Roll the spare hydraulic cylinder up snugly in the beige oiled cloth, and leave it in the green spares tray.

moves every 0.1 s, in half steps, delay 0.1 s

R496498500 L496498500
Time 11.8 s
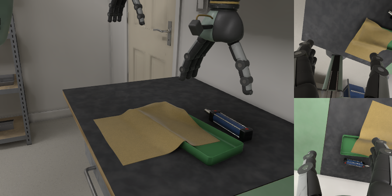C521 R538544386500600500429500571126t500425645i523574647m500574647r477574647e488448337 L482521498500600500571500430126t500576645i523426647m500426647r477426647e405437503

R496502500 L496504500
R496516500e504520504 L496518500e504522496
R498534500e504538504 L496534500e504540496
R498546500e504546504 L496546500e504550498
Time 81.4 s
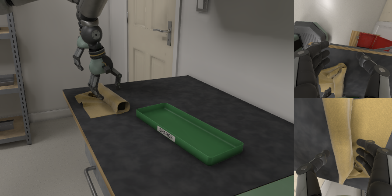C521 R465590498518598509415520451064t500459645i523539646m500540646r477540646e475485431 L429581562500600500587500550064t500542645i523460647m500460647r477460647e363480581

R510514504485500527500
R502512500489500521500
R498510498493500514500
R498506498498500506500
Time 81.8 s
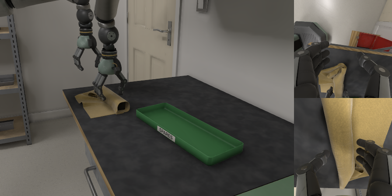C521 R466593499501600500413501450064t500459645i523540646m500540646r477540646e475489433 L429581562500600500587500550064t500542645i523460647m500460647r477460647e363480581

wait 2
Rt500502500i500498500m500498500r500498500
Rt500505500i500495500m500495500r500495500
Rt500509500i500492500m500491500r500491500
Rt500511500i500489500m500489500r500489500
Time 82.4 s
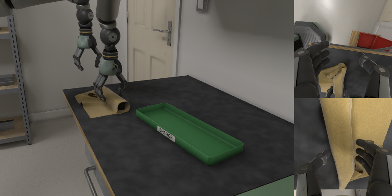C521 R466594499500600500413500450056t500462645i523536646m500536646r477536647e475489433 L429581562500600500587500550064t500542645i523460647m500460647r477460647e363480581

Rt500512500i500488500m500489500r500489500
Ri500493500m500493500r500493500
Rt500511497i500495499m500495499r500494499
Rt500523492i500490497m500489497r500488497
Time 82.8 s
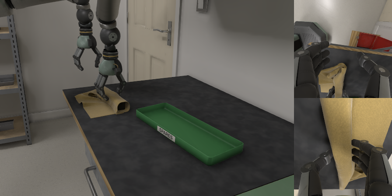C521 R466594499500600500413500450040t500470645i523527646m500527647r477528647e475489433 L429581562500600500587500550064t500542645i523460647m500460647r477460647e363480581

Rt500531488i500485496m500484496r500483496
Rr500483495
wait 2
R498494496504500490500
R498490496511500481500
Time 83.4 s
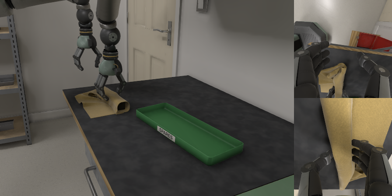C521 R466594499501600501413501450039t500470645i523527646m500527647r477528647e476489432 L429581562500600500587500550064t500542645i523460647m500460647r477460647e363480581

R498490498517500475500
R498490498520500469500
R498492496520500467500
R498494496520500467500e491492516
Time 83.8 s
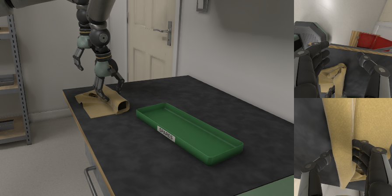C521 R466593499522597513416525451039t500471645i523527646m500528647r477528647e476487431 L429581562500600500587500550064t500542645i523460647m500460647r477460647e363480581

R500496496520502465500
R500498498520502465500
R498502496520500465500
R500504496520500465500t500527490i500486497m500485496r500484496
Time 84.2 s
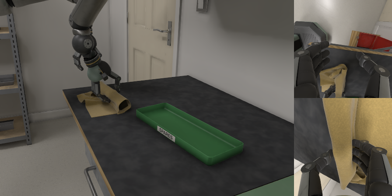C521 R466593499545585526426552457039t500471645i523528646m500528647r477528647e473487438 L429581562500600500587500550064t500542645i523460647m500460647r477460647e363480581

R500506496520502465500t500524492i500487497m500487497r500486497
R500508496518502469500t500522492i500488497m500488497r500487497e452518580
R498506496511500481500t500517495i500491498m500491498r500490498e455502564
R498504494502500494500t500507498i500497499m500497499r500496499e474492531
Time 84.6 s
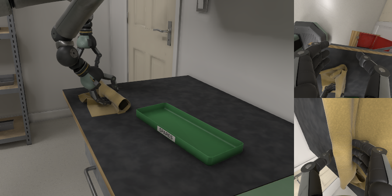C521 R465593499563569537440573466040t500470645i523528646m500528647r477528647e464490452 L429581562500600500587500550064t500542645i523460647m500460647r477460647e363481581

R490502490494500508500t500497500i500504500m500504500r500503500
R483500485489500517500t500498500i500502500m500502500r500501500
R475498481487500521500t500495500i500505500m500506500r500505500
R471496483487500523500t500497500i500502500m500502500r500502500
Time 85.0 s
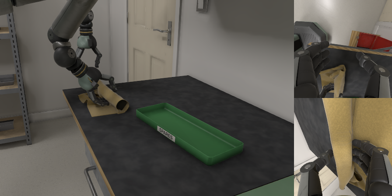C521 R462594496556576532434564462045t500468645i523531646m500531647r477530647e466486448 L429581562500600500587500550064t500542645i523460647m500460647r477460647e364480581

R473496485487500523500t500495500i500504500m500504500r500505500
R479496485487500523500t500498500i500501500m500501500r500502500
R488486491485500525500t500496500i500504500m500504500r500505500
R498476498485500527500t500494500i500507500m500507500r500507500
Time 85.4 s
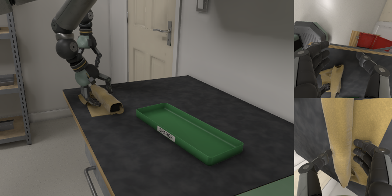C521 R457593493541588523424547456053t500463645i523533646m500534647r477534647e471483440 L429581562500600500587500550064t500542645i523460647m500460647r477460647e363480581

R514474507487498525500
R525480513487498523500t500496500
R527494515485500525500e509498478
R527508515483500529500
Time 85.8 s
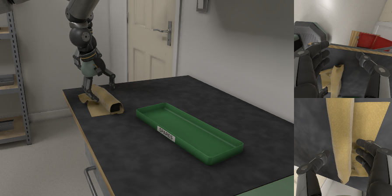C521 R461589495525596515417529452063t500459645i523539646m500539647r477539647e474481431 L429581562500600500587500550064t500542645i523460647m500460647r477460647e363480581

R517514511485500529500
R508514502485500527500
R502512500489500519500
R498510498493500514500
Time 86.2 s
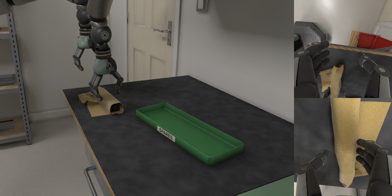C521 R463593497503600502413504450064t500458645i523540646m500540647r477540647e475485432 L429581562500600500587500550064t500542645i523460647m500460647r477460647e363480581

hold
hold
R498500498500500500500
Rt500504500i500497500m500497500r500496500
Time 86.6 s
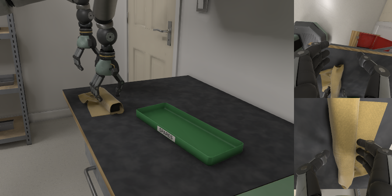C521 R463594497500600500413500450064t500458645i523540646m500540647r477540647e475486433 L429581562500600500587500550064t500542645i523460647m500460647r477460647e363480581

Rt500507500i500493500m500493500r500493500
Rt500510500i500490500m500490500r500490500
Rt500512500i500489500m500488500r500489500
Rt500512500i500488500m500488500r500488500
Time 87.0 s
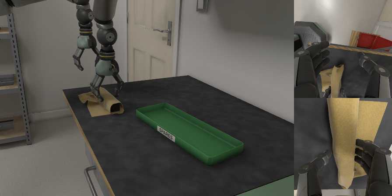C521 R463594497500600500413500450047t500467645i523533646m500532647r477531647e475486433 L429581562500600500587500550064t500542645i523460647m500460647r477460647e363480581

R502498498t500507500i500489500m500493500r500495500
Rt500502500i500495500m500494500r500495500
Ri500499499m500498499r500498499
Rt500513496i500493498m500493498r500493498
Rt500524491i500488496m500487496r500487496
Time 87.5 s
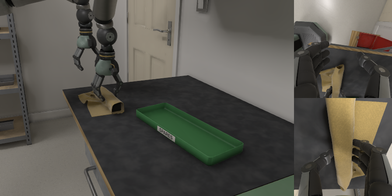C521 R463594497500600500413500450040t500470645i523529647m500528647r477527647e475486433 L429581562500600500587500550064t500542645i523460647m500460647r477460647e363480581

Rt500532487i500483495m500483495r500483495
hold
Rt500530488
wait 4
R498494496506500490500
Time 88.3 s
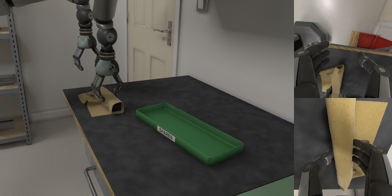C521 R463594497501600501413501450039t500471645i523529647m500528647r477527647e475486433 L429581562500600500587500550064t500542645i523460647m500460647r477460647e363480581

R496492496511500481500
R496490496515500473500
R496490496518500469500
R496492496520500467500
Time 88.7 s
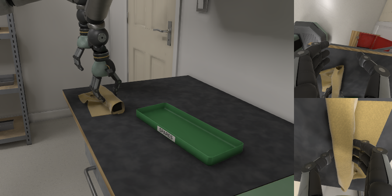C521 R463593497519598511416522451039t500471645i523529647m500528647r477527647e475484432 L429581562500600500587500550064t500542645i523460647m500460647r477460647e363480581

R498494498520500467500
R498496498520502465500e484494533
R500498496520502465500i500483496
R498500496520500465500
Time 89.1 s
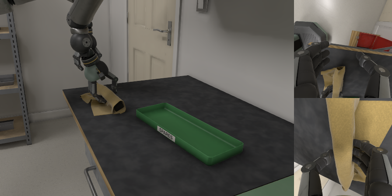C521 R463593497543587524425549457039t500471645i523529647m500528647r477527647e472483438 L429581562500600500587500550064t500542645i523460647m500460647r477460647e363480581

R500504496520500465500t500528489i500484496m500484495r500484495
R500506496520500465500t500525491i500486497m500486496r500486496
R498506494518500469500t500523492i500487497e440522587
R496504496511500481500t500518495i500490498m500490498r500490498e445508569
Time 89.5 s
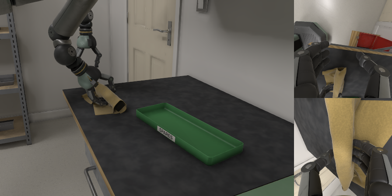C521 R462593497562570536440571465039t500471645i523529646m500528646r477527647e462488454 L429581562500600500587500550064t500542645i523460647m500460647r477460647e363480581

R496502494t500507498i500496499m500496499r500497499e470496533
R489500487496502508500t500497500i500502500m500503500r500504500e502484492
R479498483489502519500t500498500i500501500m500502500r500503500e524476465
R475498483487500523500t500495500i500504500m500506500r500507500
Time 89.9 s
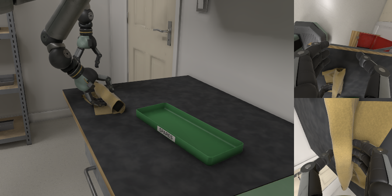C521 R460593495559573534436568464043t500469645i523530646m500529646r477529647e461484455 L429581562500600500587500550064t500542645i523460647m500460647r477460647e364480581

R473498483487498523500t500498500i500502500m500502500r500503500
R473498485487498521500t500496500i500504500m500504500r500504500
R477496487487500521500t500498500i500501500m500501500r500501500
R486486491485500525500t500495500i500504500m500505500r500504500
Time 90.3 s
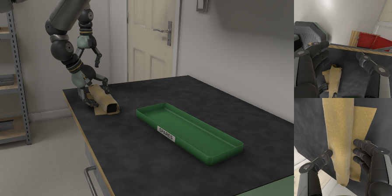C521 R454594492546585526426553457051t500464645i523533646m500533646r477533647e466481446 L429581562500600500587500550064t500542645i523460647m500460647r477460647e363480581

R500474498485500527500t500493500i500507500m500507500r500507500
R514474507487500525500t500493500
R523480513487500525500t500496500
R527494515485500527500
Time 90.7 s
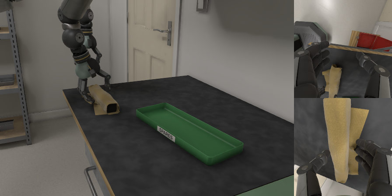C521 R456589493528595516418532453063t500458645i523539646m500539646r477539647e472477434 L429581562500600500587500550064t500542645i523460647m500460647r477460647e363480581

R527508515485498527500
R517514511485498529500
R508514502485500527500e504516502
R502512500489500521500
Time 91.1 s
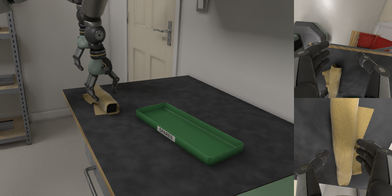C521 R460592495505600503414505450064t500458645i523540646m500539646r477539647e474481432 L429581562500600500587500550064t500542645i523460647m500460647r477460647e363480581

R498510498491500514500
R498506496496500506500
hold
hold
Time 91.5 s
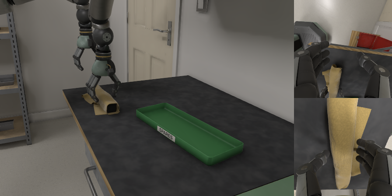C521 R460594495500600500414500450064t500458645i523540646m500539646r477539647e474483433 L429581562500600500587500550064t500542645i523460647m500460647r477460647e363480581

Rt500502500i500498500m500498500r500498500
Rt500505500i500495500m500495500r500495500
Rt500509500i500491500m500491500r500491500
Rt500511500i500489500m500489500r500489500
Rt500512500i500489500m500489500r500488500
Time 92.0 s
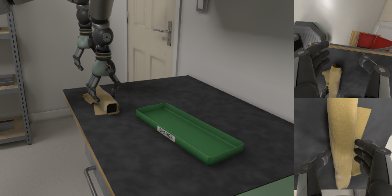C521 R460594495500600500414500450049t500465645i523532647m500532647r477532647e474483433 L429581562500600500587500550064t500542645i523460647m500460647r477460647e363480581

Ri500493500m500493500r500493500
Rt500512497i500493499m500494499r500494499
Rt500523492i500486497m500488497r500489497
Rt500531487i500482495m500483495r500484495
hold
Rt500530488
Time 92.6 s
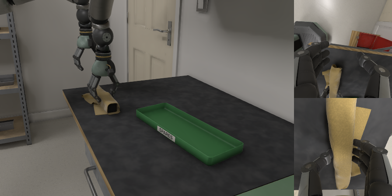C521 R460594495500600500413500450040t500470645i523530647m500528647r477527647e474483433 L429581562500600500587500550064t500542645i523460647m500460647r477460647e363480581

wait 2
R500496498502500498500
R498494498506500490500
R496490498511500481500
R496490496515500475500
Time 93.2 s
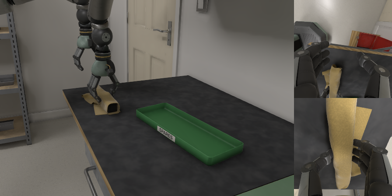C521 R460593495505600503414506450040t500470645i523530647m500528647r477527647e474481433 L429581562500600500587500550064t500542645i523460647m500460647r477460647e363480581

R496492496520500469500
R496492496520502467500
R498494496520502465500
R500498498520500465500
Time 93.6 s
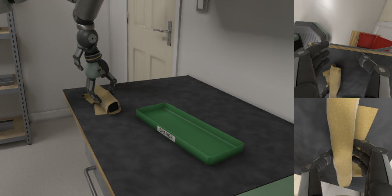C521 R460593495528595516418532453040t500470645i523529647m500528647r477527647e472480436 L429581562500600500587500550064t500542645i523460647m500460647r477460647e363480581

R500500496520500465500e476500549
R500502496520500465500
R502504496520502465500t500528490i500483496m500484496r500485496
R500506496520502467500t500525491i500485496m500485496r500486496
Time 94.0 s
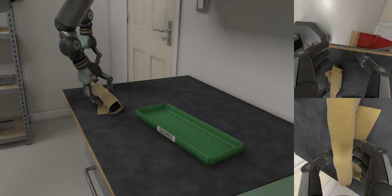C521 R460593495551581529430559459040t500470645i523529647m500528647r477527647e465482449 L429581562500600500587500550064t500542645i523460647m500460647r477460647e363480581

R500508496518500469500t500523492m500486497r500487497
R496506494511500479500t500518495i500489498m500489498r500490498e447524566
R494502492502500494500t500507498i500495499m500496499r500497499e468500531
R490500490494500508500t500497500i500502500m500503500r500504500e504482490
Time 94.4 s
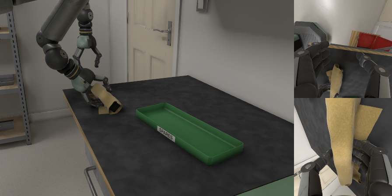C521 R459593495564568537442574466041t500470645i523529647m500528647r477527647e455486462 L429581562500600500587500550064t500542645i523460647m500460647r477460647e364480581

R483498483489500517500t500499500i500501500m500501500r500502500
R473498481487500523500t500495500i500504500m500505500r500506500
R471496483487500523500t500498500i500502500m500502500r500503500
R473496485487500521500t500495500i500504500m500505500r500505500
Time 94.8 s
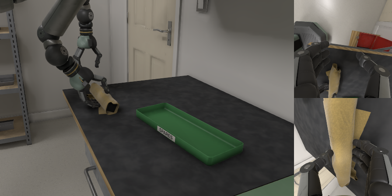C521 R455594492554578531432562461047t500467645i523532647m500531647r477531647e461481453 L429581562500600500587500550064t500542645i523460647m500460647r477460647e364480581

R477496487487500523500t500499500i500501500m500501500r500501500
R486486491487500525500t500496500i500504500m500504500r500504500
R500476498485498527500t500493500i500507500m500507500r500507500
R514474507485498527500i500506500
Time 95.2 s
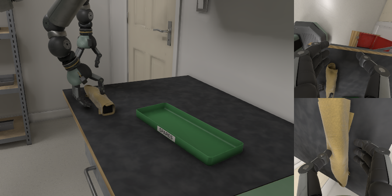C521 R451592490539589522423545455054t500463645i523535647m500534647r477534647e468477441 L429581562500600500587500550064t500542645i523460647m500460647r477460647e363480581

R523480513487500525500t500496500
R527494515487500525500
R525508515485500527500
R517514511483500529500
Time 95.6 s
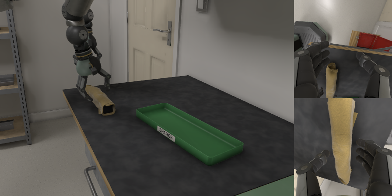C521 R455590492520597512416523451064t500458645i523539647m500540647r477540647e473478432 L429581562500600500587500550064t500542645i523460647m500460647r477460647e363480581

R510514504485500527500
R502516500489498521500e502516506
R498518496493498514500
R498520496496500506500
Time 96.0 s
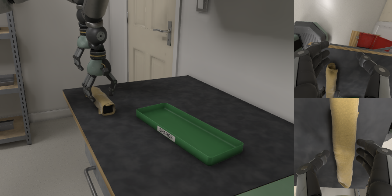C521 R457594493502600501414502449064t500458645i523539647m500540647r477540647e474482433 L429581562500600500587500550064t500542645i523460647m500460647r477460647e363480581

R498522498
R500514498
hold
hold
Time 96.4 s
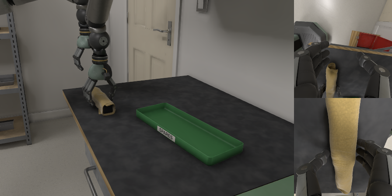C521 R457597493500600500414500450064t500458645i523539647m500540647r477540647e474484434 L429581562500600500587500550064t500542645i523460647m500460647r477460647e363480581

Rt500502500i500498500m500498500r500498500
Rt500505500i500495500m500495500r500495500
hold
Rt500505500i500495500m500495500r500495500
Rt500505500i500495500m500495500r500495500
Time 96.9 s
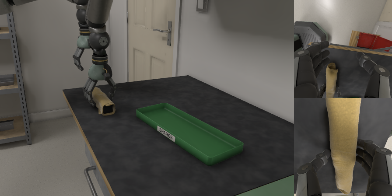C521 R457597493500600500414500450056t500462645i523535647m500536647r477536647e474484434 L429581562500600500587500550064t500542645i523460647m500460647r477460647e363480581

Rt500505500i500495500m500495500r500495500
Rt500505500i500495500m500495500r500495500
Rt500505500i500495500m500495500r500495500
Rt500506500i500495500m500495500r500495500
